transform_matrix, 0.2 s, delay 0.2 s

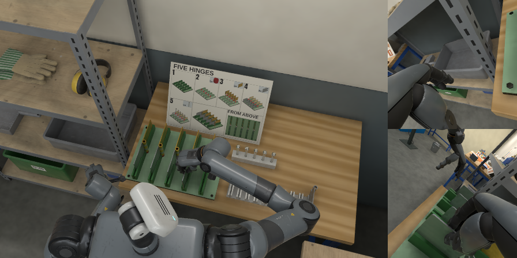R 442 -37 108, 1 8 -100, 8 99 9, 0, tips 17 41 123, 24 55 124, 6 54 125, -14 42 56. L 385 295 56, 0 0 -100, -82 -57 0, 96, tips 17 13 122, 29 -106 123, 6 -107 125, -18 -107 121. Base. Camera -193 -179 1537, 50 8 -86, 11 -99 -3
right matrix: -0.997 0.083 0.013 0.442 0.083 0.993 0.085 -0.037 -0.006 0.085 -0.996 0.108; gripper: 0.000; thumb: 0.017 0.041 0.123; index: 0.024 0.055 0.124; middle: 0.006 0.054 0.125; ring: -0.014 0.042 0.056
left matrix: 0.569 -0.822 -0.003 0.385 -0.822 -0.569 0.003 0.295 -0.004 0.001 -1.000 0.056; gripper: 0.096; thumb: 0.017 0.013 0.122; index: 0.029 -0.106 0.123; middle: 0.006 -0.107 0.125; ring: -0.018 -0.107 0.121
base: 0.000 0.000 0.000

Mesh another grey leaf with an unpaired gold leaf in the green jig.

right matrix: -0.996 0.084 0.014 0.454 0.084 0.993 0.085 -0.038 -0.006 0.085 -0.996 0.092; thumb: 0.021 0.066 0.112; index: 0.023 0.039 0.117; middle: 0.006 0.040 0.117; ring: -0.013 0.043 0.056
left matrix: 0.569 -0.822 -0.003 0.385 -0.822 -0.569 0.003 0.294 -0.004 0.001 -1.000 0.056
